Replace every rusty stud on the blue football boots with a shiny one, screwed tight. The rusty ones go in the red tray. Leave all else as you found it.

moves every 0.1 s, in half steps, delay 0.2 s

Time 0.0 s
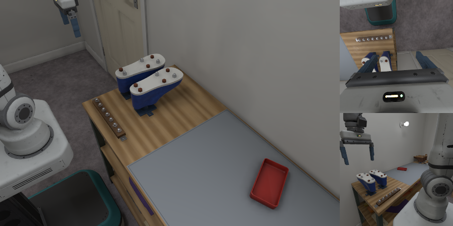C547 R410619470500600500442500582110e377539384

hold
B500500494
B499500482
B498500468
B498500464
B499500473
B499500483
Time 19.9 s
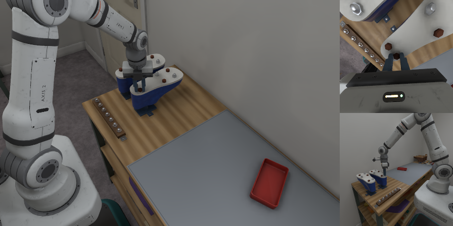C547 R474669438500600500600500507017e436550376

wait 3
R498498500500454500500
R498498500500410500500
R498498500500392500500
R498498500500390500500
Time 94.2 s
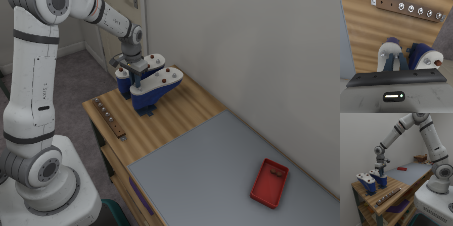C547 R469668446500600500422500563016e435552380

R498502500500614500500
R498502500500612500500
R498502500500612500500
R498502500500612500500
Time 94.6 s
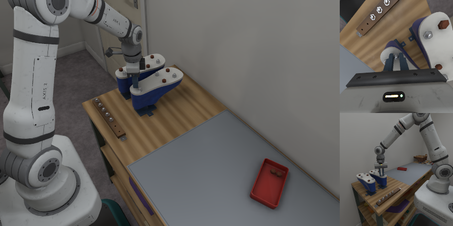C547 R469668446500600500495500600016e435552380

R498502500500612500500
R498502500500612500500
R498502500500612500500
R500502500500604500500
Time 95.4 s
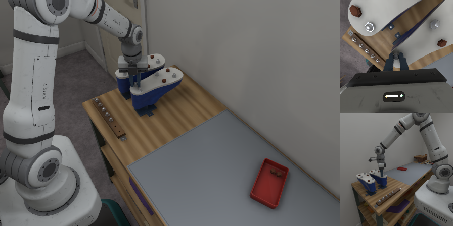C547 R469668446500600500600500500016e435552380

R500502500500500500510
R500502500500496500508
R500502500500490500500
R500500500500480500500
R498498500500460500500
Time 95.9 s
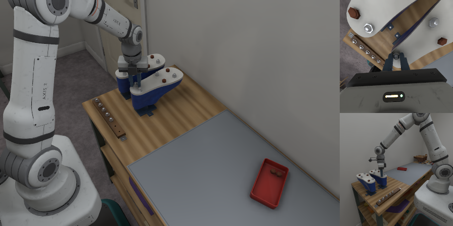C547 R469668446500600500600500499019e435552380

R500498500500438500500
R500498500500418500500
R500498500500402500500
R500500500500396500500
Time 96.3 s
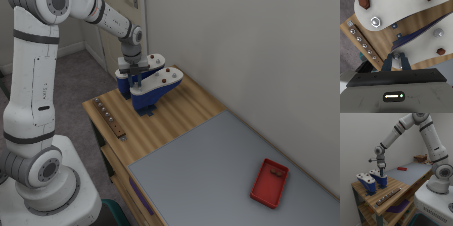C547 R469668446500600500598500522024e435552380

R500500500500396500500
R500500500500396500500
R500498500500394500500
R500498500500394500500
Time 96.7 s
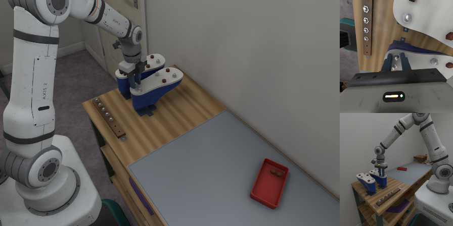C547 R469668446500600500551500586024e435552380

R500500500500396500500
R500500500500396500500
R500500500500394500500
R500500500500394500500
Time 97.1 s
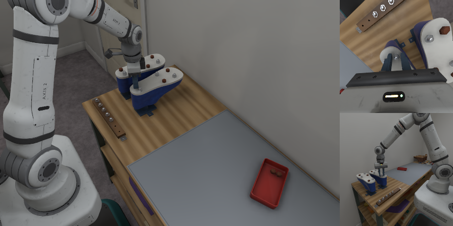C547 R469668446500600500475500597024e435552380

R498500500498396500500
R498500500498396500500
R500500500500394500500
R502500500500394500500
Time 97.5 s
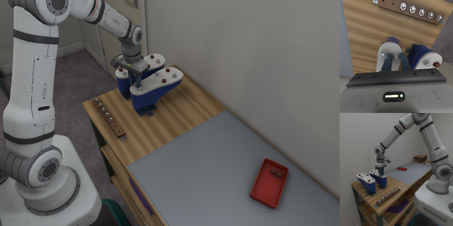C547 R469668446500600500414500550024e435552380

R500498500500394500500
R498498500500396500500
R500500500500398500500
R500500500500410500500
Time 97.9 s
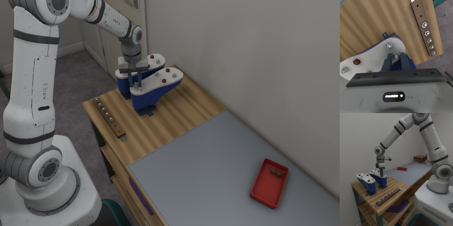C547 R469668446500600500403500474024e435552380

R500500500500426500476
R500500500500454500500
R500500500500480500500
R500500500500504500500
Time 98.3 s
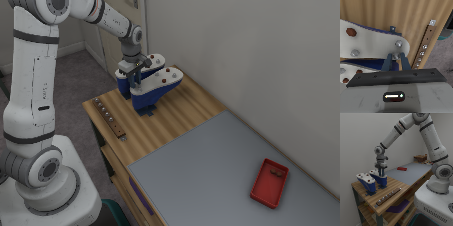C547 R469668446500600500440500420024e435552380

R500500500500526500500
R500500500500562500500
R500500500500594500500
R500500500500606500500
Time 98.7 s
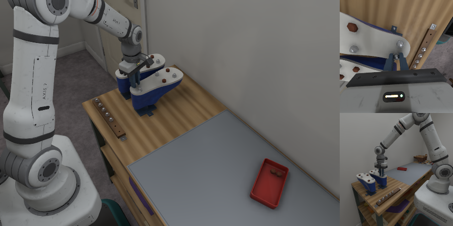C547 R468668446500600500441500420016e435552380

R500500500500608500500
R500500500500608500500
R500500500500610500500
R500500500500610500500
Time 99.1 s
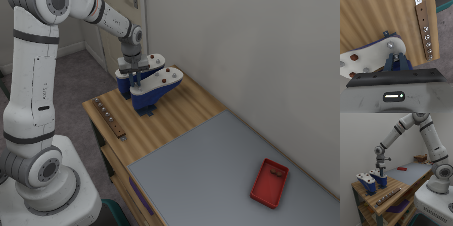C547 R469668446500600500402500481016e435552380

R498500500500608500500
R498500500500608500500
R498500500500610500500
R498500500500610500500
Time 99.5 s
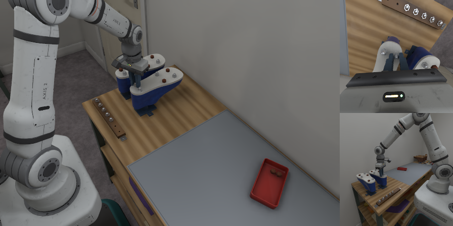C547 R469668446500600500414500550016e435552380

R498500500500610500500
R498500500500610500500
R498500500500608500500
R498500500500608500500
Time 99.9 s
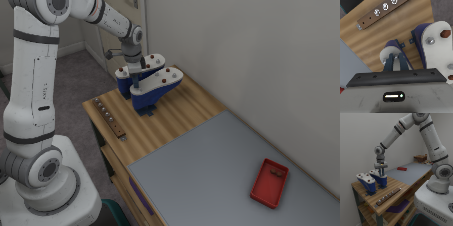C547 R469668446500600500488500599016e435552380

R498500502500610500500
R498500502500610500500
R498500502500608500500
R498500502500608500500
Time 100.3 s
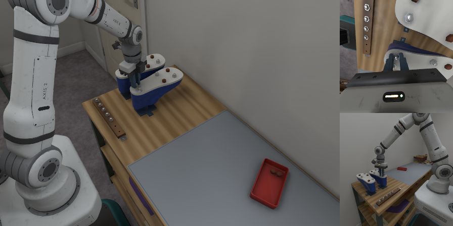C547 R469668446500600500564500577016e435552380

R498500502500602500500
R500500502500564500500
R500500502502524500500
hold
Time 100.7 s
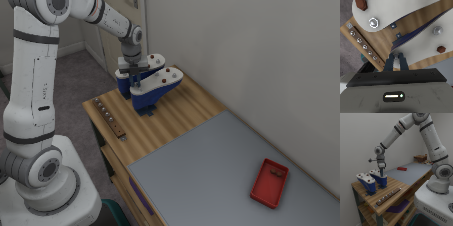C547 R469668446500600500600500508016e435552380

hold
R500500502500496500510
R500500502500494500508
R500500502500488500500
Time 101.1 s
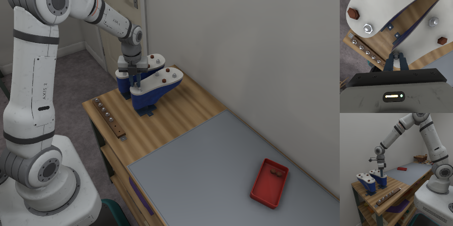C547 R469668446500600500600500498016e435552380

R500500500500480500500
R500498500500460500500
R500498500500438500500
R500500500500416500500
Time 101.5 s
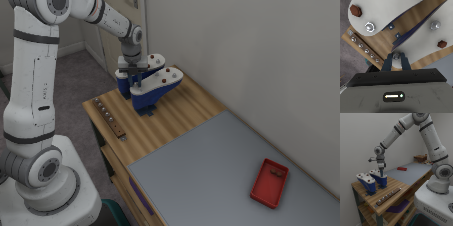C547 R469668446500600500600500504024e435552380

R500500500500398500500
R500500500500390500500
R500500500500388500500
R500500500500390500500
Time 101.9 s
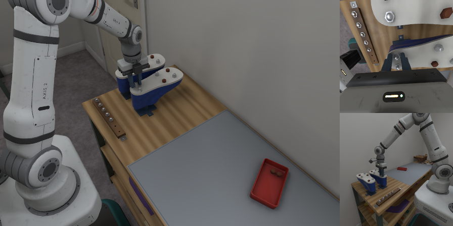C547 R469668446500600500579500562024e435552380

R500500498500390502500
R498500498500388502500
R500500500500388500500
R500498500500390500500
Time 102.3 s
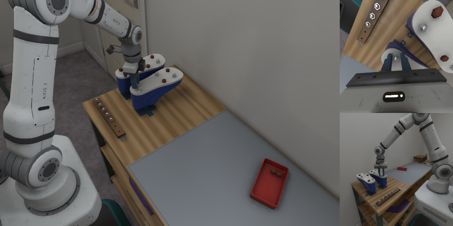C547 R469668446500600500518500598024e435552380

R500498500500390500500
R500500500500388500500
R500500500500390500500
R500500500500406500500
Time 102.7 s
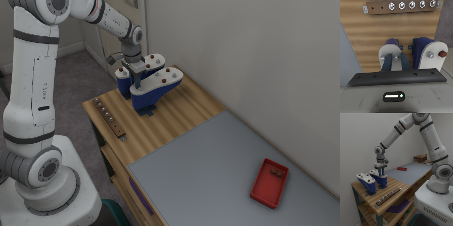C547 R469668446500600500432500573024e435552380

R500500500500426500476
R498500500500454500500
R500500500500480500500
R500498500500504498500
